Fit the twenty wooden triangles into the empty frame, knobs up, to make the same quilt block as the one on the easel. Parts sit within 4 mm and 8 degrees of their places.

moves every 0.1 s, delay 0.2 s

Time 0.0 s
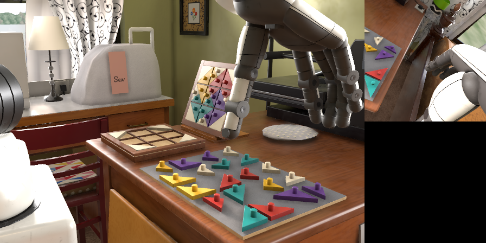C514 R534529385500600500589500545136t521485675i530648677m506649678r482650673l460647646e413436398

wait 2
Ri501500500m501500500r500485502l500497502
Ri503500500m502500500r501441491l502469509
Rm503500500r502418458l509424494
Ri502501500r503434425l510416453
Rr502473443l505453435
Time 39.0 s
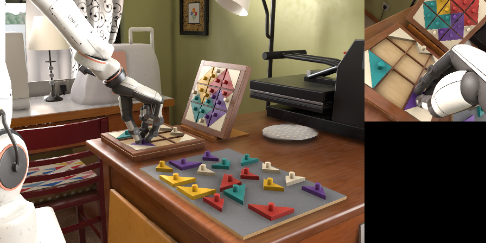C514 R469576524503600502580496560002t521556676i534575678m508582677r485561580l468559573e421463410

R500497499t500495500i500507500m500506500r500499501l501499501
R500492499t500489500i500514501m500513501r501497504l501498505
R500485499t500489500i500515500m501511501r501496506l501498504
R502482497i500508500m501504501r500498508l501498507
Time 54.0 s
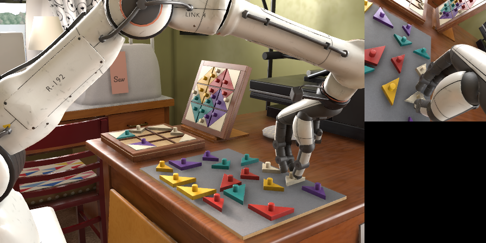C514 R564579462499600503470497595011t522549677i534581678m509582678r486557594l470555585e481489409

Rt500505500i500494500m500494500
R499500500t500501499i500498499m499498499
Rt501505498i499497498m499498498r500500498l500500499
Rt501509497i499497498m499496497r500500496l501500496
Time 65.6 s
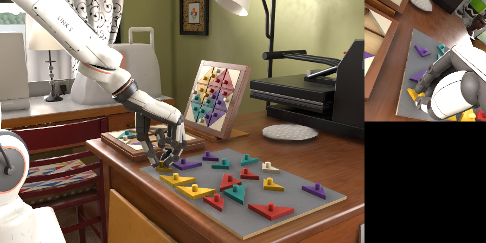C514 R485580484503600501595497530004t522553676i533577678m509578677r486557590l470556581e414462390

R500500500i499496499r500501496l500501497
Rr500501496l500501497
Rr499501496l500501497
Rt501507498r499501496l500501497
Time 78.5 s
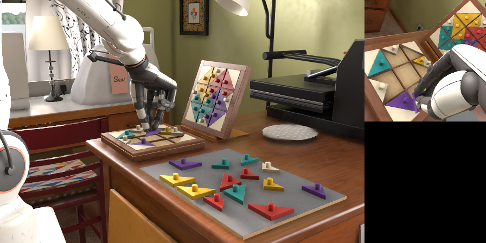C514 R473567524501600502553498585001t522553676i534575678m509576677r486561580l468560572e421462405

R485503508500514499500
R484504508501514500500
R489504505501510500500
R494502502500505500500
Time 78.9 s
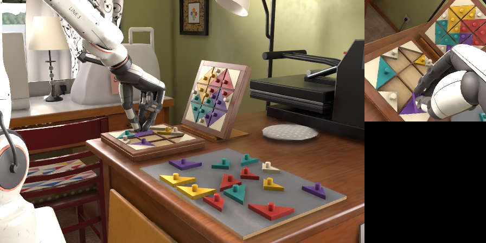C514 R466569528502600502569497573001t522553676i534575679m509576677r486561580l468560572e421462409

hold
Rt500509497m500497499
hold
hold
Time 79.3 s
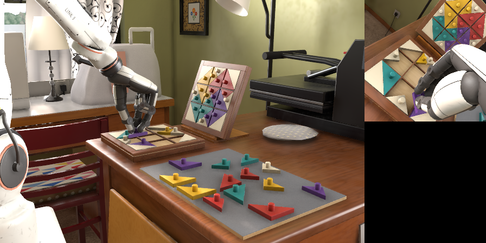C514 R463570529502600502574497567001t522553676i534575678m509576678r486561580l468560572e421462410

hold
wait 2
R501500499
hold
hold
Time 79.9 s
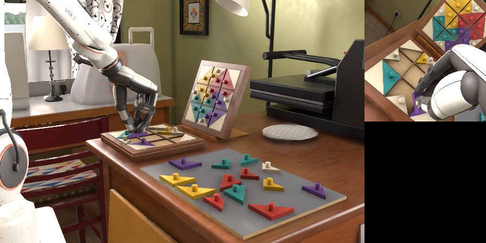C514 R464570529502600502574497568001t521553676i534575679m509576678r486561580l468560572e421462410

hold
R499500500501501499500
R498502500502501497500
R497503501502501496500
R496503501503501496500
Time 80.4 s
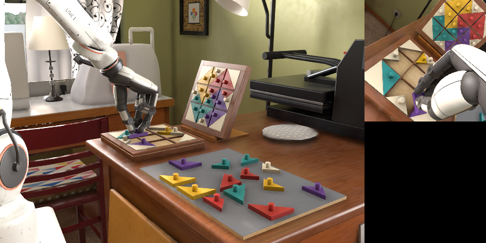C514 R464570530503600503574496567001t521553676i534575679m509576678r486561580l468560572e421463410

R496504501503501496500
R497504501503501496500
R497504502502500497500
R498504501502500498500
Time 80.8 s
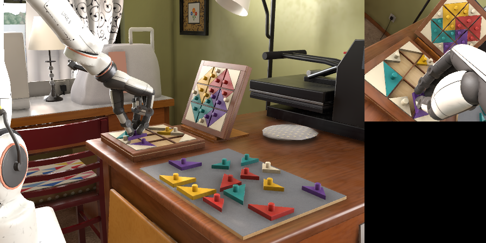C514 R462572530509599506575490566001t521553676i534575678m509576678r486561580l468560572e420463410

R500504499501500499500
R500505498
R499504498
R498502497
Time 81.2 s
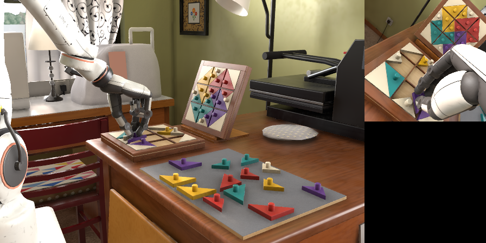C514 R462574531512599508574486565001t521553676i534575678m509576678r486561580l468560572e420463412

R498500495
R498500494
R499501497498500503500
R502502500496500506500
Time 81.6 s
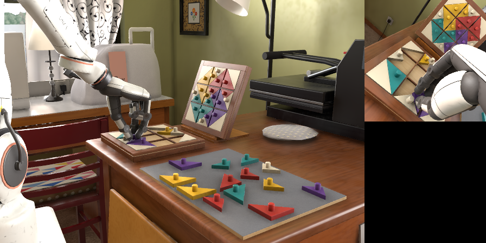C514 R461575530512599508574486565001t521553676i534575678m509576678r486561580l468560572e420463411

R504503502496500507500
R504502502497500506500
R502502501498500503500
R501502500499500501500
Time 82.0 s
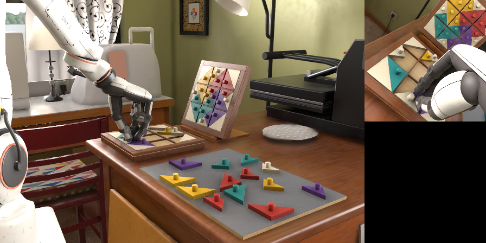C514 R461576530504600503575495566001t521553676i534575679m509577678r486561580l468560572e421463413

hold
hold
R500501499t501505499i499497499m500497499
Rt500501500i500499500m500499500
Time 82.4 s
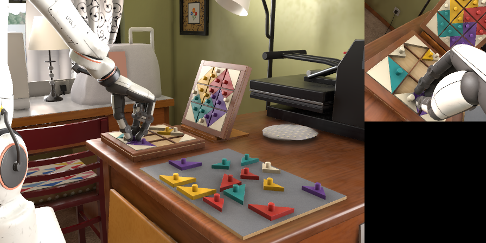C514 R462576530502600502575498566001t521553676i534575678m509577678r486561580l468560572e421463414

R500500499t500499500i500501500m500501500
Rt500499500i500501500m500502500
R500499498t500498500i500502500m500503500
R500497498t500497500i500503500m500503500
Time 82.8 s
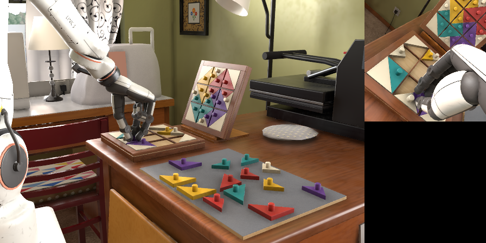C514 R462576531502600502575497566004t521552676i534576679m509578678r486561580l468560572e421463414

R500491499t500492500i501511500m500509500r500499502l501498503
R501485499t500488500i500516500m500512499r501495505l500498504
R502482496500499500500t501492500i500511499r500497508l501497508
R504482491500498500500t501498500m500504500r500499505l501499505
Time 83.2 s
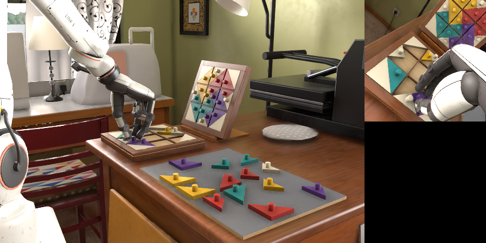C514 R462573530502600502575497566022t521544676i534587679m509587678r486558582l469558575e421463412

R510485479500496500500r500500503l500501504
R516491467500493500500r500500503l500500502
R520496458500491500500l500500502
R521498454500490500500r500500503l501500502
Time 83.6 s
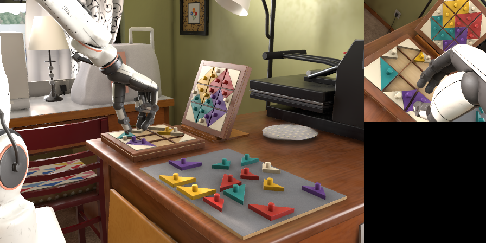C514 R466567522502600502571497571029t522542676i534592678m509592678r486557589l469557581e419462402

R520499457500491500500r500500503l501500502
R518500463499492500500r500500503l501499501
R517500465499493500500l500499501
R516500467499493500500l500499501
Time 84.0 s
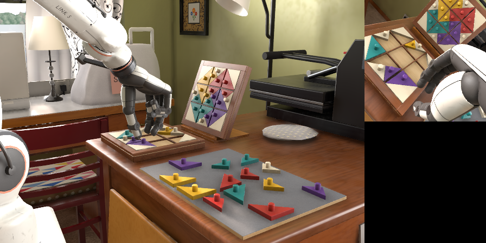C514 R475567504502600503560496580029t522542676i534592678m509591678r486557593l470557584e414462388

R516499467499493500500
R516500467499492501500
R516501467499492500500
R516503466499493500500
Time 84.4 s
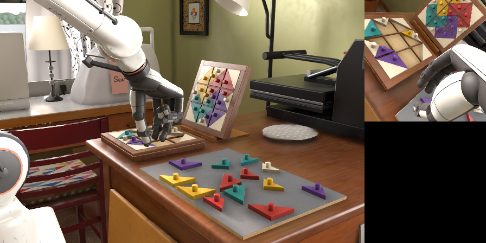C514 R482567490501600503551497586029t522542676i534592678m509591678r486557594l469556584e407463384

R516504465499492500500
R518506463500491500500
R520508460500491500500
R518509464499492500500
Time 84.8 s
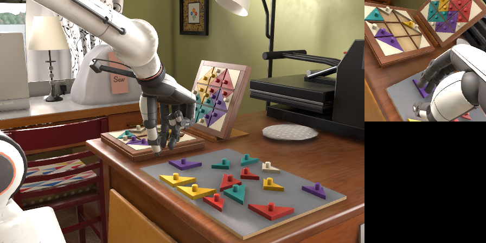C514 R489568474501600504540496591029t522542676i534592678m509591678r486557594l469556584e402463385

R514510472498494500500
R509508482498496500500
R504506491
R501503496499499500500
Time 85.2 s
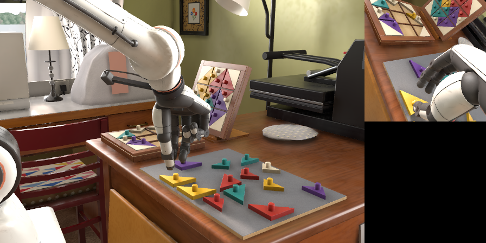C514 R495572462501600504532496595029t522542676i534592678m509591678r486557594l469556584e404463390

hold
hold
hold
R499505500t500504500i500496500m500495500
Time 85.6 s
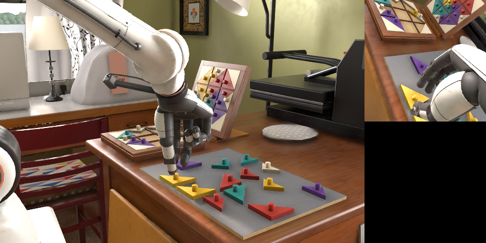C514 R496573461501600503531497595029t522542676i534592678m509591678r486557594l469556584e404462391

R498510501
R498513501t500504500i500496500m500495500
R499512500t500504500i500496500m500495500
R500509500i500496500m500495500
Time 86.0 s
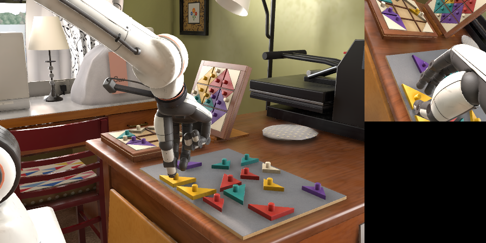C514 R495577461501600503531497595020t522546676i534588678m509586678r486557594l469556584e406462391

R500506500t500503500i500496500m500495500
R500503499t499504500i500496500m500495500
R500502499i500496500m500495500
Rt499504500i500495500m500500499
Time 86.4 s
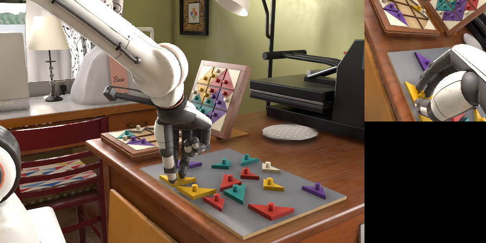C514 R495579461501600503531497595011t522549677i534583678m509580678r486557594l469556584e408462392

Rt499506500i500495500m500500499
Ri499495500
Rt500505500i499500500
Rt500503499i499498499m500499500
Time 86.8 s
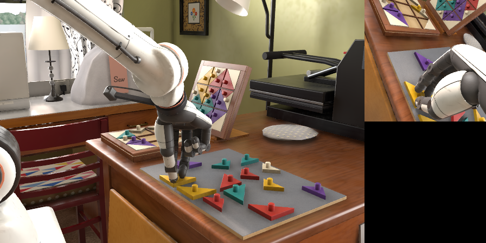C514 R495579461501600503531497595004t521554677i534578679m509580678r486557594l469556584e408462392

Rt501506498i499496499m500497499r500501498l501500498
R499502500t501509497i499493498m499495498r500500496l501501496
R499494500t501509497r500500496
R499485500t501510497i499494498m500494498r500500496l501501496
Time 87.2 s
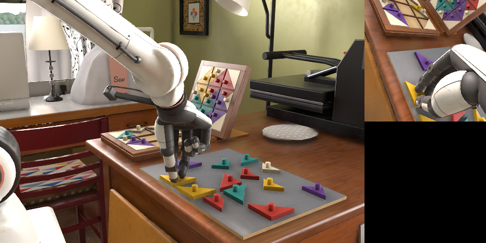C514 R495579461501600503531497595002t521555677i534578679m509579678r486557591l470556582e408462392

R500478504m500495498r500500496l501501497
R499476510r500500496l500501497
R496478524t501508497m500496498r499501496l500501497
R494481539t501506498i499496499m500497499r499501496l500501497
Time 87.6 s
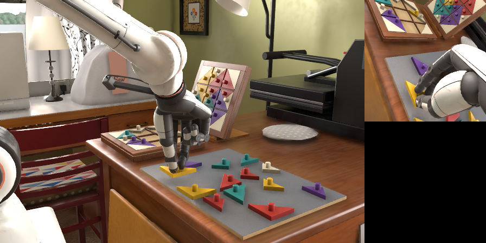C514 R495571464501600503531497595001t521556676i534576678m509578678r486557586l470558578e404463390

R491488551r500501496l500501497
R490494558t501508498r500501497l500501497
R489497561t501509497i498496498m500496498r500502498
R489498561t501510497i498495498r499502498
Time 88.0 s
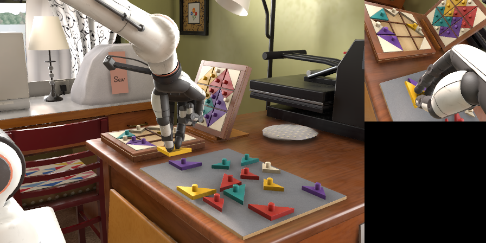C514 R491566484501600502531498595001t521555676i534576678m509578678r486558581l469559574e411462391

R489499561r499502499l500500499
R489499562
R489499562r500501499
R489499561
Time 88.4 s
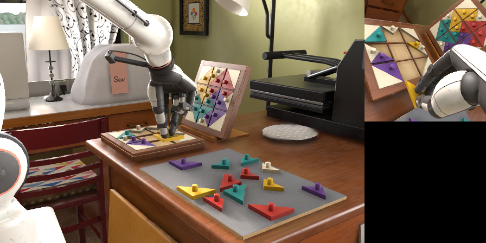C514 R487566511501600501531499595001t521555676i534577678m509578678r485560580l469559572e422462402

R489501561
R490502561
R490503559
R490504556
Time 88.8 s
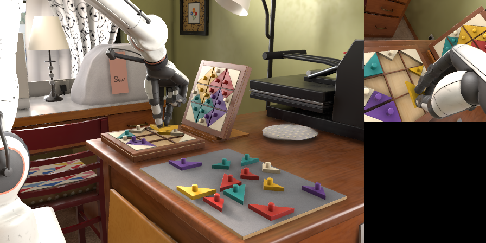C514 R482566538501600501531499595001t521555676i534577678m509578678r486561579l469559572e430465419

R491505548
R494505535
R497504521
R499502510
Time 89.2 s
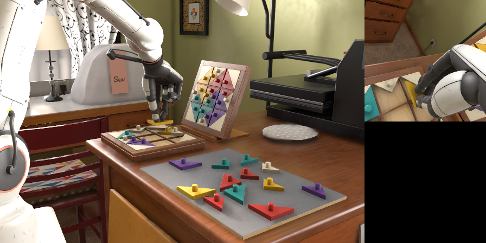C514 R478568559501600501531499595001t521555676i534577678m509578678r486561579l469559572e434472434

hold
R500499499501501500500t500506499i499496499m500497499
hold
Rt500506498
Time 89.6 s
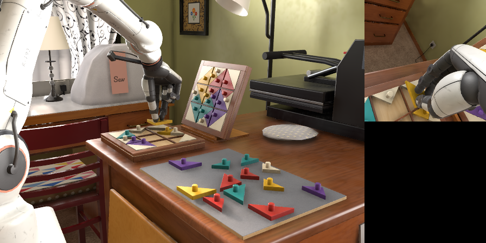C514 R478569562501600503532497595001t521555677i534577678m509578678r486561579l469559572e434473436

R500500499l501500501
R500502499500498501500
R500504499499497501500
R501504498499497502500
